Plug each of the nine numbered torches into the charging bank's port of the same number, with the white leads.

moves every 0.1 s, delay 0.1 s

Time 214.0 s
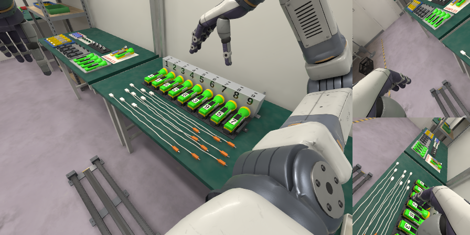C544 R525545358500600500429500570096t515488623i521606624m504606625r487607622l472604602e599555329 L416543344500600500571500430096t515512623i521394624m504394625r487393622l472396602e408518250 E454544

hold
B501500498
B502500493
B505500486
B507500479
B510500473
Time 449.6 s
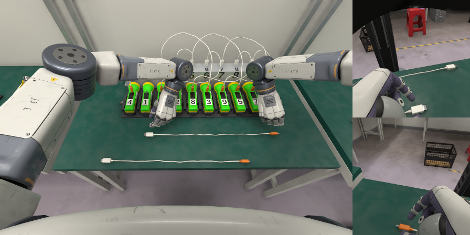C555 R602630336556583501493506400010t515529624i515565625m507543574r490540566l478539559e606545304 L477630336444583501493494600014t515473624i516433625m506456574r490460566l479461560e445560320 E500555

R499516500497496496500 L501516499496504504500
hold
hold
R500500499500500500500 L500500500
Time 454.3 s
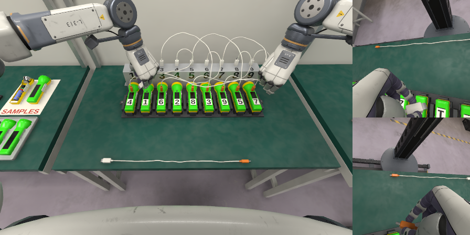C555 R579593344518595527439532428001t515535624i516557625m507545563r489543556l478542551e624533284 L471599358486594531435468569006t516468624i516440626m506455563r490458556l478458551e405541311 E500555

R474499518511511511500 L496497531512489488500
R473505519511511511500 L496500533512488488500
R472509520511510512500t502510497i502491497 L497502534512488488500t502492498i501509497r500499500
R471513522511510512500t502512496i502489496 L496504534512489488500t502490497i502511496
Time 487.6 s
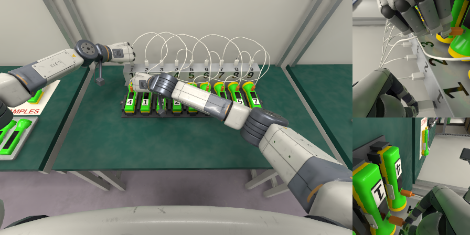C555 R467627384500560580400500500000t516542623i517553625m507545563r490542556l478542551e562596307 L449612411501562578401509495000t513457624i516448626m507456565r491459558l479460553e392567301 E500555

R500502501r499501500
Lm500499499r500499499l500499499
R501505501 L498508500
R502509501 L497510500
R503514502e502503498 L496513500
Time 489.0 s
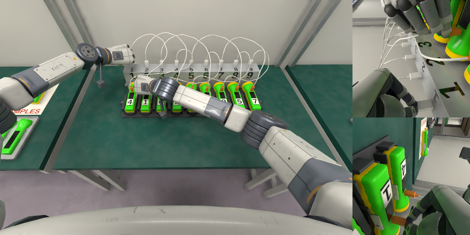C555 R467629385498558581400498499000t513544622i516553625m507545563r490543556l478542551e562598307 L448613412502561579401510494000t511457624i516448626m507455562r490457556l478458551e392570302 E500555

R501507502499500499500t503500499i501496498m500498503r500500503 L499505501499500501500t504497498i501506497m500501505r500502503
R500503501t502489501i499507500m500497507r501496506l501498505 L500502501499500500500t504509500i499493499m500501506r500502506l501502505
R500500500t502486502i499511501m500499510r501496507l501497507 L500501500500500500500t503513500i497489499m500502508r500502509l501503507
R500497496500500500500t502486502i499512501r500498507e503498501 L499498498t504513501i498488500m500501508
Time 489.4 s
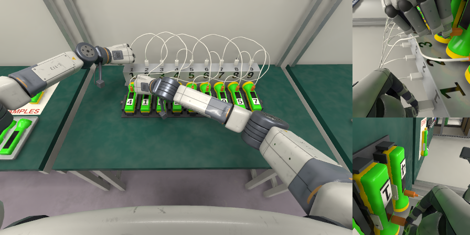C555 R468629384498558581400498499000t514541622i516554624m507543566r490542559l478541552e563598305 L449613410502561579401510495000t511460624i517446626m507456566r490459558l478459552e391569300 E500555

R500493490t500492501i498511501l500499504 L499495495t502511501i498488500l500501504
R502486481500499500500t500497500i499507500r500500502 L499492491t501504500i499496500m500500502r500500502
R507480474499499499500i499503500r500500501 L500489486t500499500i500501500m499499501
R522477474497497496500t500501500i500498500e530489502 L499486480499501501500
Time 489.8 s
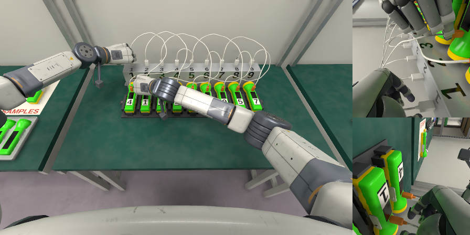C555 R468626379498558581400498499012t515529624i515567625m507544574r490540565l478539559e566598304 L449611408502561579401510494013t516473624i515433625m507457574r490460566l479461559e389567298 E500555

R536476478494495494500e541477506 L498484476498502502500i500502500
R548476484492494492500e548467507 L494486474496505505500
R551479487491493492500i500498500e548464504 L491489473495507507500
R553480489491493491500e546463501 L489493475494508508500
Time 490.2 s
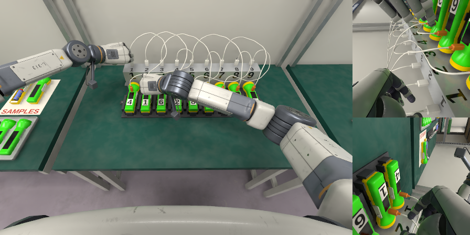C555 R477618371498562578400503494011t515529624i515566625m507543574r490540566l478539559e580591306 L448606401502562578400508496010t515471624i515436625m506456574r490460566l479461559e383559294 E500555

R553479490490493491500e544464497 L488495478493508508500
R554479490490493491500e541466494 L488496480493508509500
R553480490491493492500e538469490 L488496480493509509500e494486494
R554481490492493492500 L489497479493509509500
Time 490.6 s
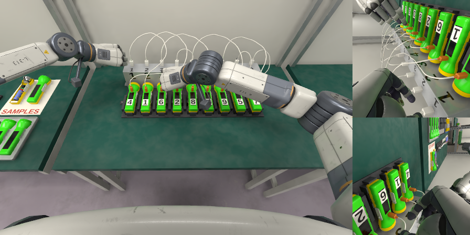C555 R500610365499572569403515483010t515529624i515565625m507543574r490540566l478539559e597578304 L443603390502569572400496508010t515471624i515436625m506456575r490460566l479461559e379554290 E500555

R554482490493494493500t500499500 L488495479493508509500
R555485490494496495500 L486495475493508509500
R555488489495497496500i500501500 L484495471493508508500t500501500i500499500
R556490489 L482495468494507507500
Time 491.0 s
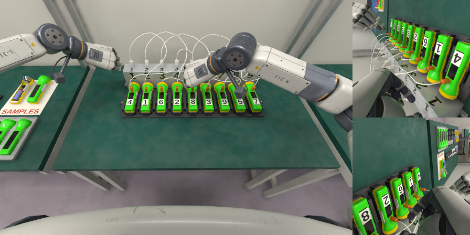C555 R521604361500579562406521473010t515529624i515565625m507543574r490540566l478539559e611569298 L438602381502575566403485520010t515471624i515436625m506456575r490460566l479461559e376549287 E500555

R556492488t500499500 L482494467495505506500
R556494488 L481494466497503504500t500501500
R556494488499500500500t500499500i500501500 L481494465498502502500t500501500i500499500
R556494488 L481494465
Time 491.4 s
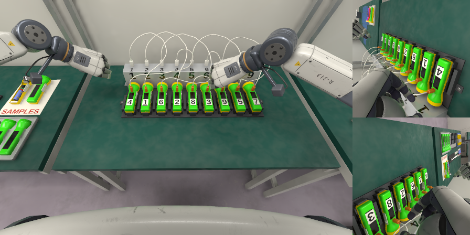C555 R543600356501580560407522471012t515528624i515565625m507543574r490540566l478539559e624566284 L431600368500579561407478528011t515471624i515435625m506456575r490460566l479461559e370547278 E500555

R556495488t500499500 L481494466t500501500i500498500
R555496488i500501500 L483495469t500501500
R554495488t500499500 L484496471t500501500
R550495489 L487497476t500501500
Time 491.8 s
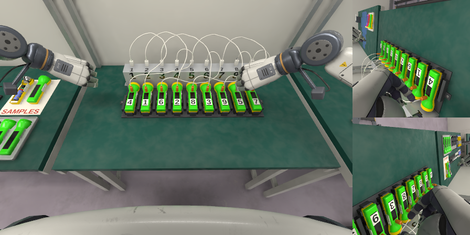C555 R564598351500580560407522471013t515527624i515566625m507544574r490540566l478539559e634562268 L423598355500580560407478529013t515473624i516434625m506456575r490460566l479461559e364548265 E500555

R542496491 L490497481
R530498494 L493498487
R519499497 L495499492
R509499499
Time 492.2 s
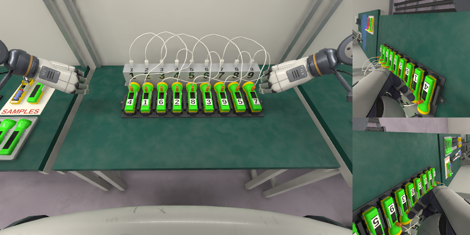C555 R580596347500580560407522471014t515527624i515567625m507544574r490540566l478539559e639558257 L419596348500580560407478529014t515473624i516433625m506456575r490460566l479461559e362548256 E500555

hold
hold
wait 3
R500499499
hold
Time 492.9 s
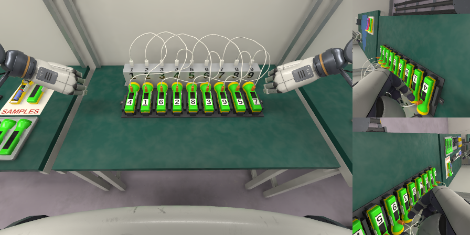C555 R583596346501580559407522471014t515527624i515567625m507544574r490540566l478539559e639557255 L419596346500580560407478529014t515473624i516433625m506456575r490460566l479461559e361548255 E500555

hold
hold
hold
hold
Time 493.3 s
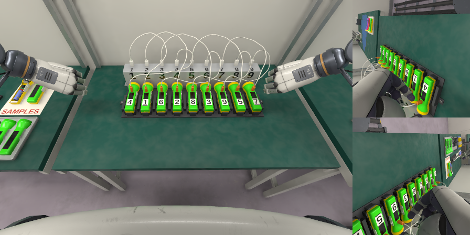C555 R583596346501580559407522471014t515527624i515567625m507544574r490540566l478539559e639557255 L419596346500580560407478529014t515473624i516433625m506456575r490460566l479461559e361548255 E500555

hold
hold
hold
hold
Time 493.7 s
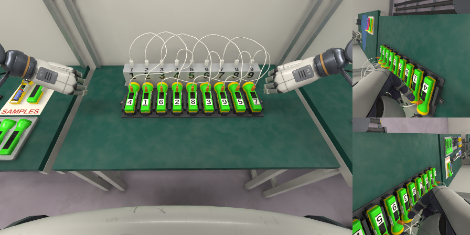C555 R584596346501580559407522471014t515527624i515567625m507544574r490540566l478539559e639557255 L419596346500580560407478529014t515473624i516433625m506456575r490460566l479461559e361548255 E500555

hold
hold
hold
hold
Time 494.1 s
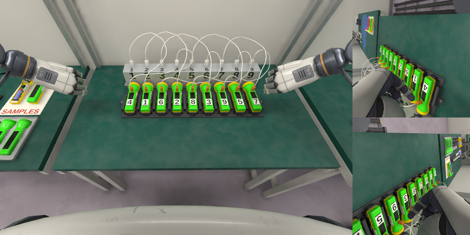C555 R584596346501580559407522471014t515527624i515567625m507544574r490540566l478539559e639557255 L419596346500580560407478529014t515473624i516433625m506456575r490460566l479461559e361548255 E500555

done
